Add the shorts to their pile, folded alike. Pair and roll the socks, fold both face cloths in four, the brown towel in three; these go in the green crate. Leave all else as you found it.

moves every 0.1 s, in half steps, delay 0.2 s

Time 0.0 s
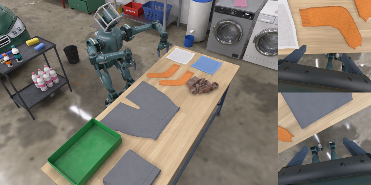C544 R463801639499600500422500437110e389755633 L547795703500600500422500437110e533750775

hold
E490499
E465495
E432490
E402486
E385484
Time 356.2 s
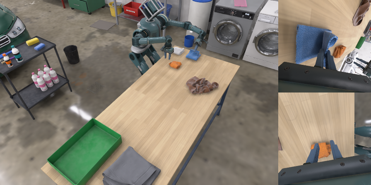C544 R557802691500600499419500559034e481747687 L639820745457568441460427445007e633792846

L513516518495500504500
L513518518
L512520516498502501500
L512520516
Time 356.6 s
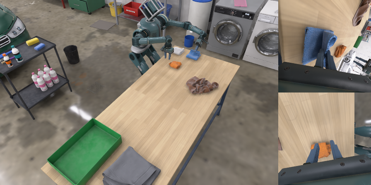C544 R557802692500600499419500559034e481747687 L642824749455565439462424447007e633793849

L511520514
L508518511
L506516508
L504508505
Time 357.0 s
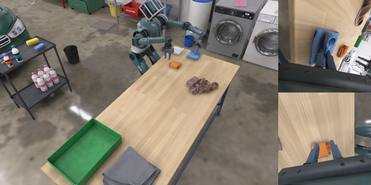C544 R557802691500600499419500559034e481747687 L644828752454565439462424448007e632795851

hold
hold
hold
L500498497499500498505
L499496496499498498510
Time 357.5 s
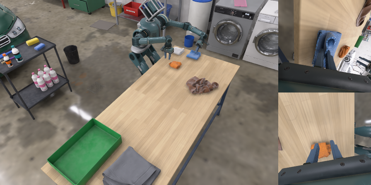C544 R557802691500600499419500559034e481747687 L645830753454565439462424448007e632796851

hold
L500496500500500500507
L500496500
L501496502
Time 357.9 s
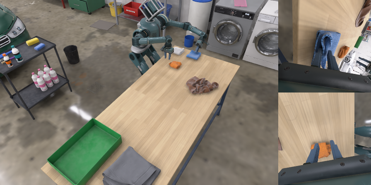C544 R557802691500600499419500559034e481747687 L645829752455565438462424448017e632796852

L506496508
L513494518500500500504
L517496522
L518496524
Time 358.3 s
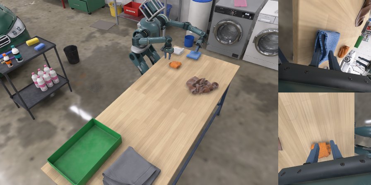C544 R557802691500600499419500559034e481747687 L645828753455565438461424448024e632796852

L514496519502500499500
L507492512506500495503
L500490507513500490500
L498488504519500486500
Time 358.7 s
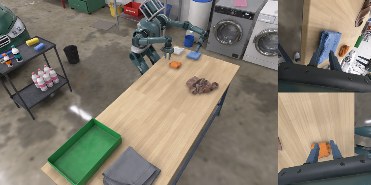C544 R557802692500600499419500559034e481747687 L649827758455565439461424448028e632795854

L497484502522500486500
L497480502521500484500
L495478504521500484500
L497476502521500484503e505462484
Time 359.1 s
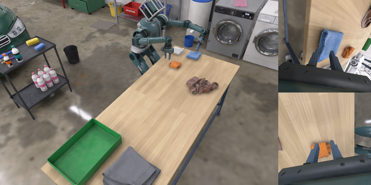C544 R557802691500600499419500559034e481747687 L649824759463577449454437438031e634789853

L498474501519500486500e504462482
L500474503519500486500e503466480
L497474502519500488500e502470476
L498474501517500490500e500470480
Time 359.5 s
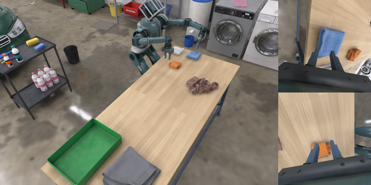C544 R557802691500600499419500559034e482747687 L648819759471587460448450430034e634783850

L498484501
L500494500503500498500
hold
hold
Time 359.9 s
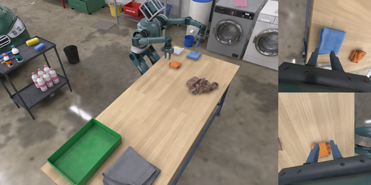C544 R557802691500600499419500559034e481747687 L648814760478593470445462425034e634777846

hold
R500494500e500488500 L500494500e500496503
R500482500e500476500 L500482500e500484503
R500468500e500464500 L498468501e500468503
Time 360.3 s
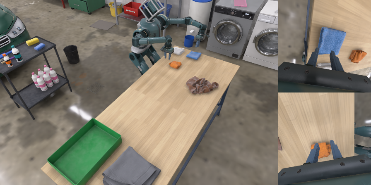C544 R557802691500600499419500559034e481747687 L648814760478593470445463425034e634777846

R500458500e500458500 L500458500e500458503
R500446500e498452501 L500446500e500452500
R500446500e498454501 L500446500e500454500
R500454500e500458500 L500454500e500456500
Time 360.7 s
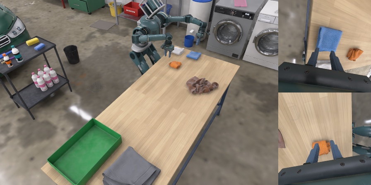C544 R557794691500600499419500559034e482740687 L648806760478593470445463425034e634770846

R500460500e500458500 L500460500e501458502
R500460500e500458500 L500460500e501460502
R500460500e500458500 L500458500e501460502
R500458500e500458500 L500458500e500458500
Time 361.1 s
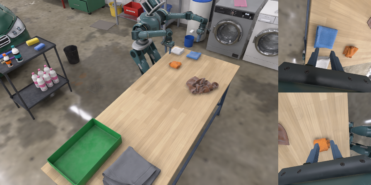C544 R557784691500600499419500559034e481730688 L648796760478593470445463425034e634761846

R500458500e500458500 L500458500e500458500
R500458500e500458500 L500458500e501458502
R500458500e500458500 L500458500e501458502
R500458500e500458500 L500458500e501458502
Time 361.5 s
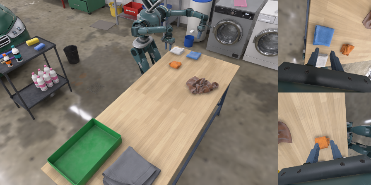C544 R557775691500600499419500559034e482721688 L648786760478593470445463425034e634752846

R500462500e500460500 L500462500e501460502
R500470500e499464498 L500472500e500466503
R500482500e499474498 L500482500e500476503
hold
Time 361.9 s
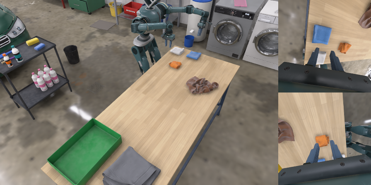C544 R557766691500600499419500559034e482712688 L648778760478593470445463425034e634743846

hold
L502500499
R500498500
hold
